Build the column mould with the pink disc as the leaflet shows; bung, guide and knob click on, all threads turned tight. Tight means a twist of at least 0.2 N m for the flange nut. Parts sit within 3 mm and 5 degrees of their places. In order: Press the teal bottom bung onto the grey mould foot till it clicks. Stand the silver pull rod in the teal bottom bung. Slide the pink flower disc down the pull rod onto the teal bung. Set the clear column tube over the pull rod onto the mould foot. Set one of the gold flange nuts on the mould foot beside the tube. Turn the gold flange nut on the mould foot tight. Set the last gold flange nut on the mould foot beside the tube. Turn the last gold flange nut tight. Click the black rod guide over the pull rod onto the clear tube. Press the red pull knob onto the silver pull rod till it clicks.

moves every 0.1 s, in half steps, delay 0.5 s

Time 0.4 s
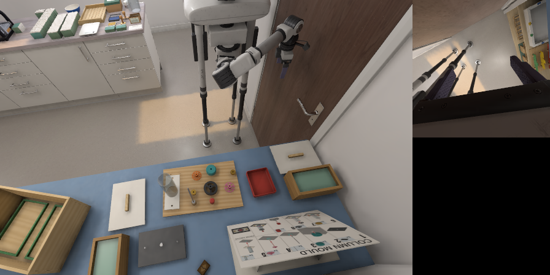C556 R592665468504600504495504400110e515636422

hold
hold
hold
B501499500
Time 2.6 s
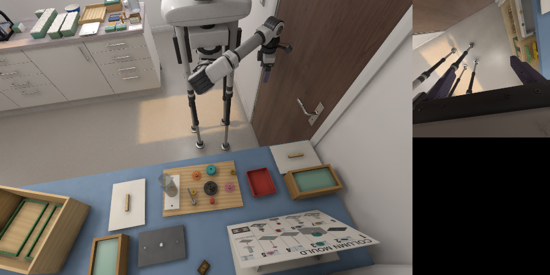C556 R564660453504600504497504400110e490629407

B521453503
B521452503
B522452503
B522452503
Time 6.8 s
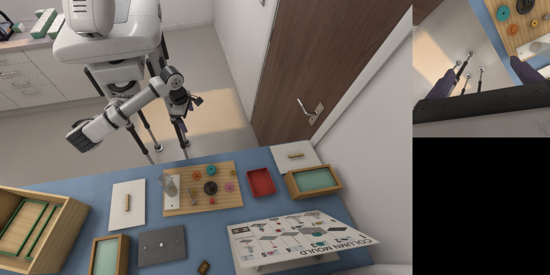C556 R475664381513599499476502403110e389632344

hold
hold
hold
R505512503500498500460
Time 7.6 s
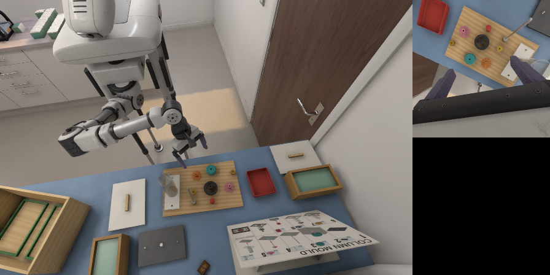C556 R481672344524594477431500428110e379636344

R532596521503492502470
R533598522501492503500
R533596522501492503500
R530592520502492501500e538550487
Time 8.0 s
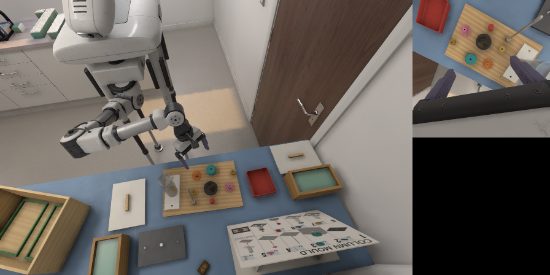C556 R483678345525594477433500426110e381638342

R528586516503494502500
R521566512502494501500
R514544508
R506520506
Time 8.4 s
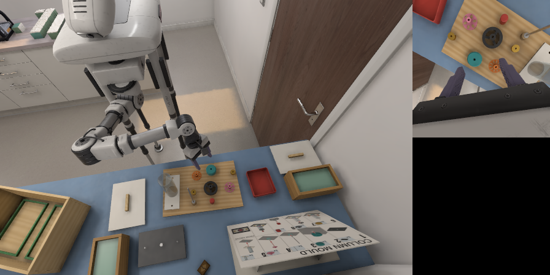C556 R490697349524595480436500423066e388646339

hold
hold
hold
R498508499
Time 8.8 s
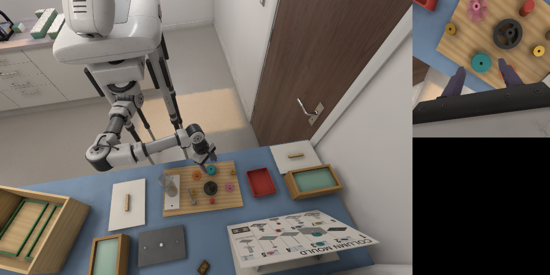C556 R496714353523596483440500420066e395655337

R499518497
R499532497
R502540497
R501542498
R501536498
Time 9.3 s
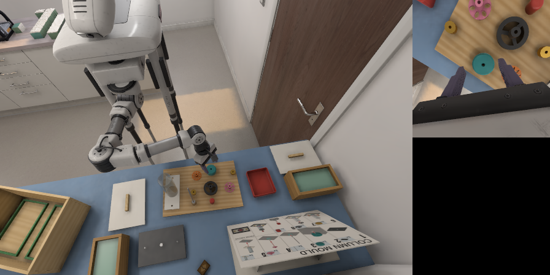C556 R496717353524596482441500420066e396656337

R500526500
R500514500
hold
hold
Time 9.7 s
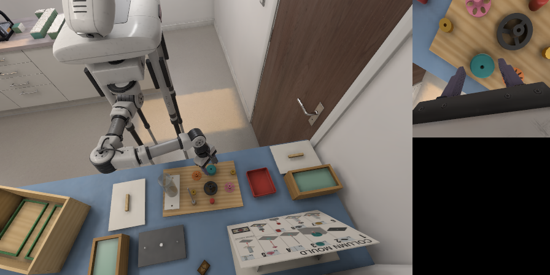C556 R496723353523596483441500420066e396659337

hold
R500500500500500500460
R500500500500500500460
R500500500500500500460
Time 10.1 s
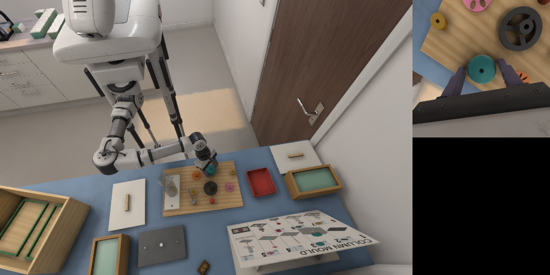C556 R497728353523596482441500420066e397662336

hold
R500500500500500500460
R500500500502500501490
R500500500502500501490
R500500500500500500490
hold
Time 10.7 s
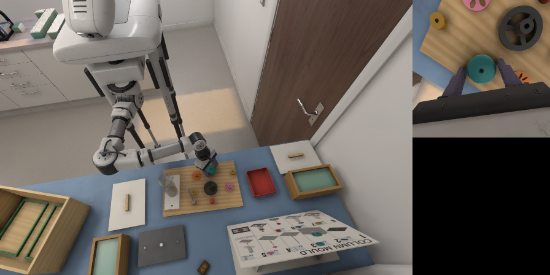C556 R497728353524596482441500420056e396662336

hold
hold
hold
R498490499
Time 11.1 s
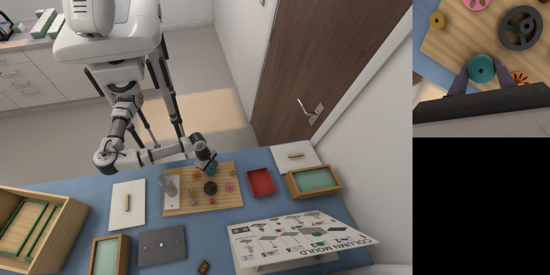C556 R497728353523596483441500420051e396662336

R493478496
R479456488500504500500
R466434480500508500500
R449418472500510500500
R442410468500510500500
R438408463500512500500
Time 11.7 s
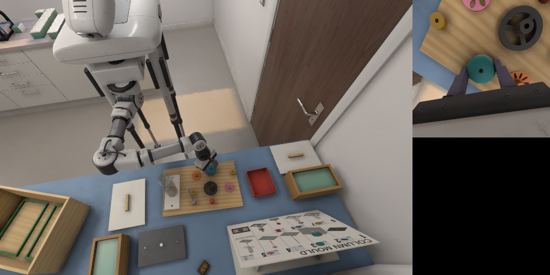C556 R496728352523596483441500420051e396662336

R441408463500512500500
R441408463500512500500
R442410461501512503500
R440416455501514503500
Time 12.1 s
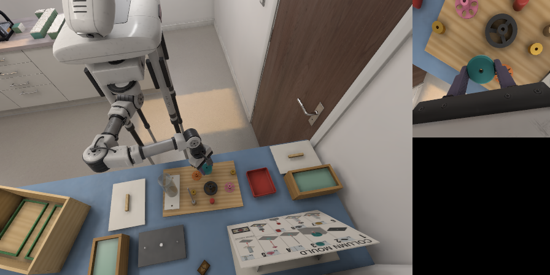C556 R490716349523596482437500422051e388655337

R437426449500514500500e449480523
R430450438500518500500e445494523
R426472426500520500500
R427490415500522500500
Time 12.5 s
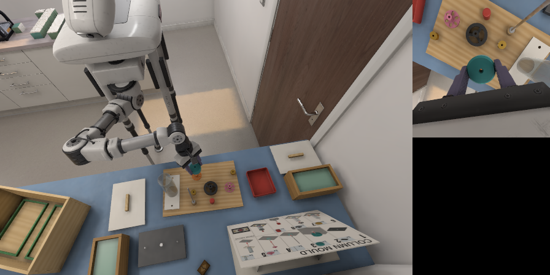C556 R477697342522595480431501428051e375646342

R434498407500522500500
R443510404499520502500
R452522404499520502500
R464542409497518501500
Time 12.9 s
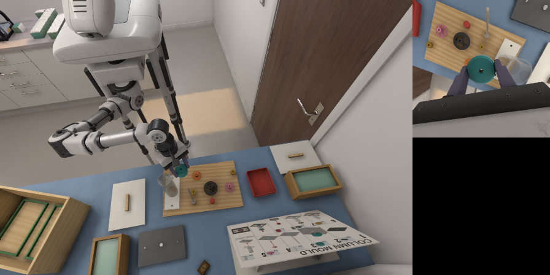C556 R464682331519596478424500435051e364642346

R472560414498516499500
R480574416498516499500
R485580416500516500500
R489580417499514502500
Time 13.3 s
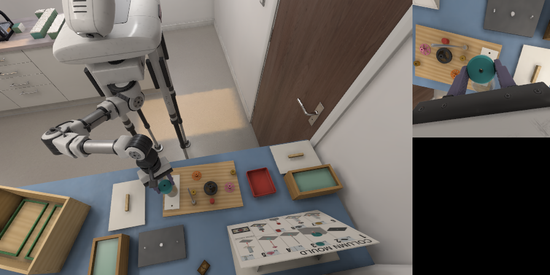C556 R451681313516596476415501447051e355643350

R491580418497514501500
R494578420498514499500
R494572424498512499500
R498556441497508501500
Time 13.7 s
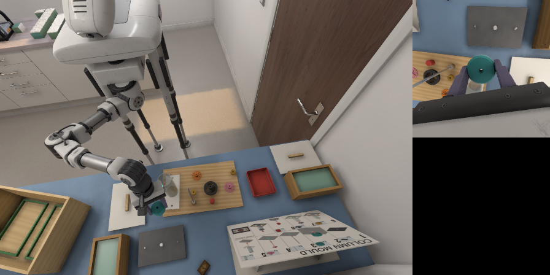C556 R444692295513596474409501458051e355649348

R500538461497506501500
R501516482
R501506494
R500500500
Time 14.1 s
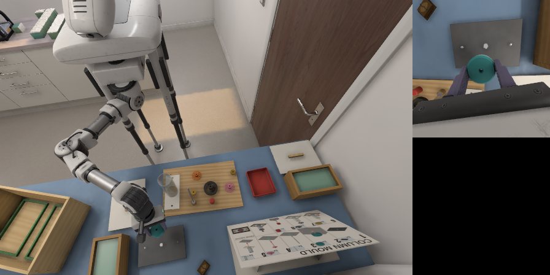C556 R442708278510596473405501468051e361657344

hold
R500500500
R501508498
R503518499
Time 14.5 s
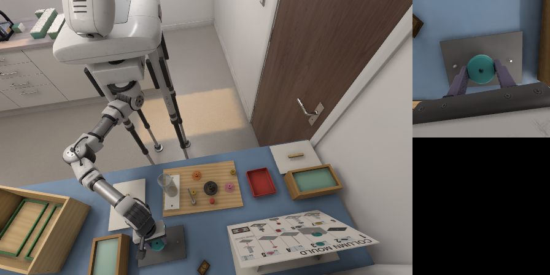C556 R441717268508596472404500472051e366662342

R503528499
R503534499
R503534499
R501528498
R500518500
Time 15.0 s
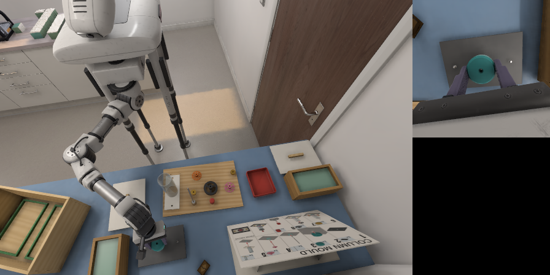C556 R441717268508596472404500472051e366662342

R500508500
R500502500
hold
hold
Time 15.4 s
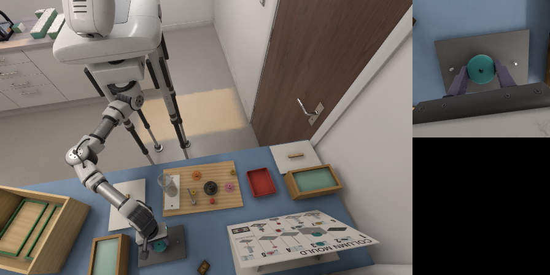C556 R442724268508596472404500472051e366665342

R500504500
R500508500
R500516500
R500522500
R500528500
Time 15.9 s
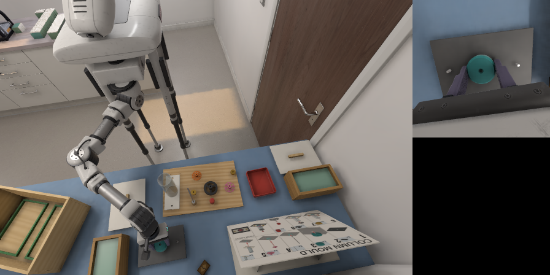C556 R442726268508596472404500472051e366667342

R500532500
R500526500
R500520500
R500510500
R502500501
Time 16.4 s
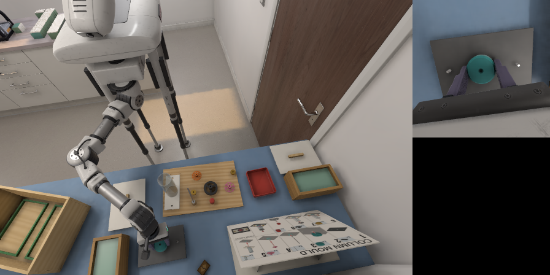C556 R442726268509595471404500472051e366667342

R502494501
R502490501
hold
hold
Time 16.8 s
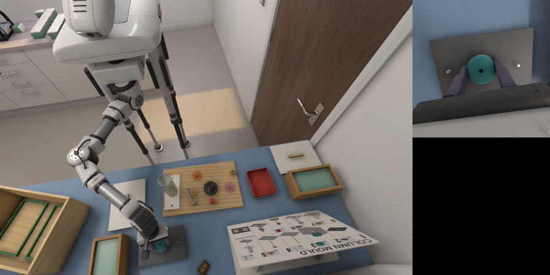C556 R442726268509595471404500472051e366667342

R500490500502502501515
hold
hold
hold
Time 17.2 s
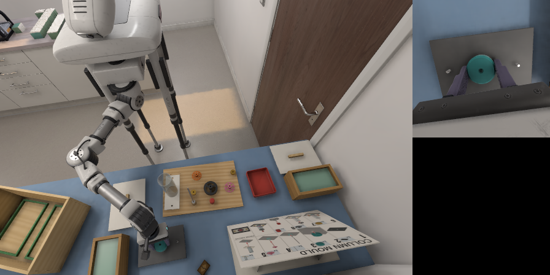C556 R442726268509595471404500472051e366667342

R500502500500500500500
hold
hold
hold
R500486500
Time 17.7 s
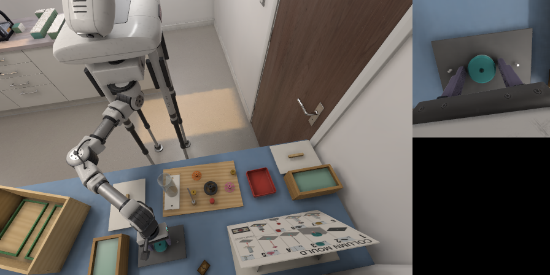C556 R442725268508596472404500473066e366666342

R502470504e500490500
R511442513500496500500e500480500
R519422527500494500464
R530406539500492500500
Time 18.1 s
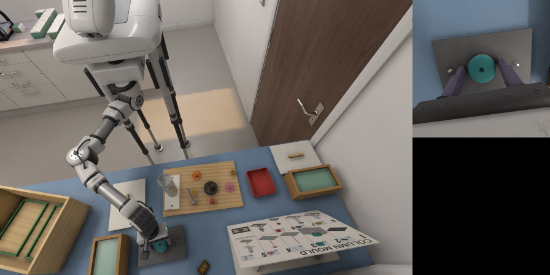C556 R442725268508596472404500473066e366666342

R537406548500490500500
R541404552502488501500
R538404553502488501500
R540402554500490500500
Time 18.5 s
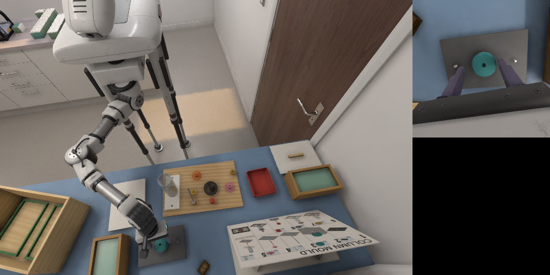C556 R443717270509596472404501471066e366664342

R541402552500490500500
R541402552500488500500
R541408552502488501500
R544426559502488501500
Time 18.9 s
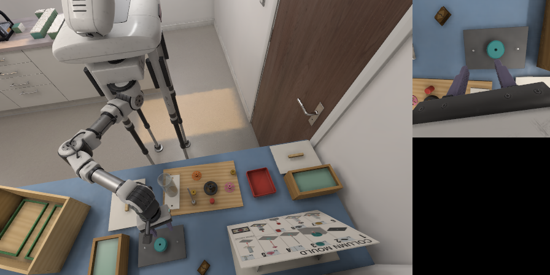C556 R451697280511596473407500464044e367654342

R552450566500486500500
R557486573500484500500
R557514576501484498500
R548524561501488498500
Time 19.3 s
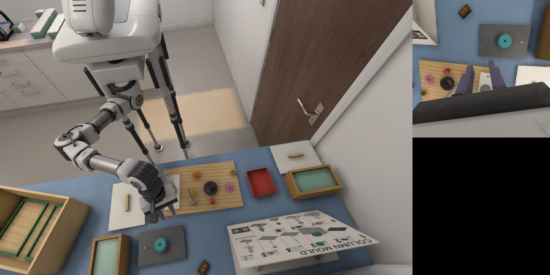C556 R459677291513595473410500457030e370643343

R531520542500492500500
R514510520
R505504508502498501500
hold
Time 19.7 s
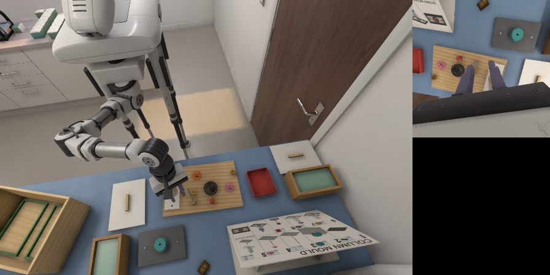C556 R469669305515596475415500448030e375637344

hold
R499508497
R501516498
R501532498
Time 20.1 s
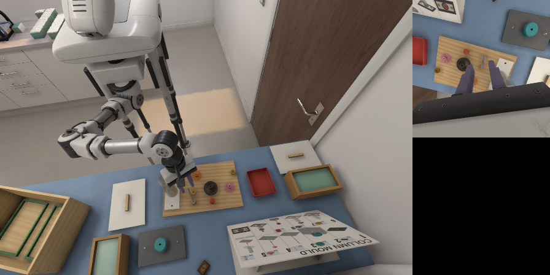C556 R475673312516595475417500444030e378637343

R503540499
R502542501
R500536500
R498524499
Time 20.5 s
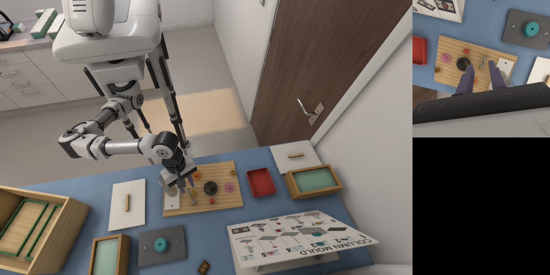C556 R475674312516596476417500444030e378638343

R500512500
R502506501
hold
hold
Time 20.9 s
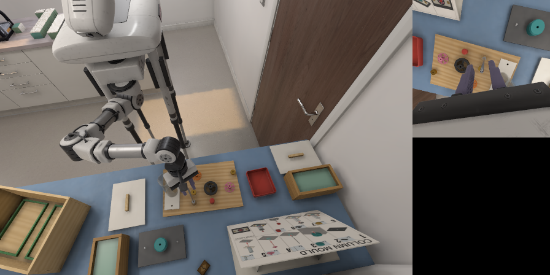C556 R475681312516596476417500444030e378641342

hold
R500498500500500500470
hold
R500500500
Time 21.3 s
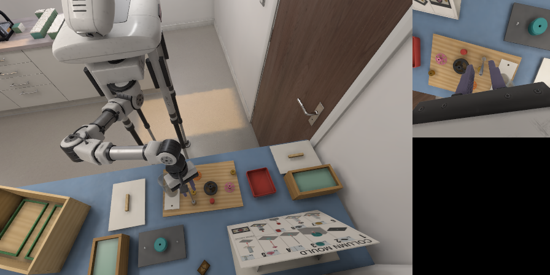C556 R475684312516596476417500444030e377643342

hold
hold
hold
hold
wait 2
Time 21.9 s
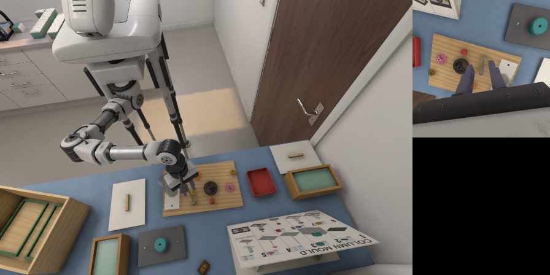C556 R475684312516596476417500444030e377643342

hold
R500492500
R498484499
R493472491e498496503
R484464479500504500500
R467462457498510499500
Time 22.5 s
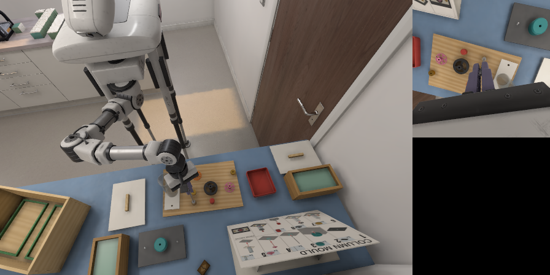C556 R475684312516596476417500444005e377643342

R453466437497512501500
R443476424500516500500
R438482417500518500500
R436486416500518500500
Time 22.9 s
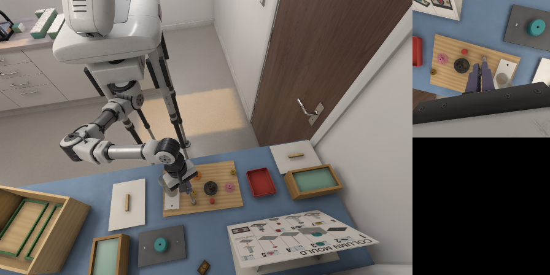C556 R475680311517596477417501444005e377642342

R434486415499518502500
R434486415499518502500
R436490416499518502500
R440496420498516499500
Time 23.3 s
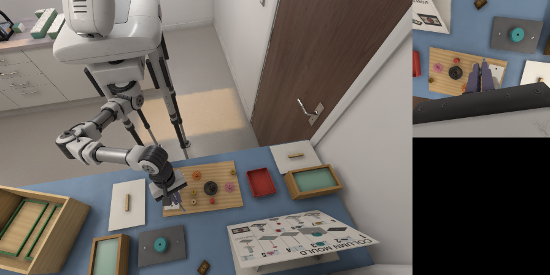C556 R465674298514596475412501452005e374640343

R449502430498514499500
R464508451500510500500
R480510472499506502500
R491508488
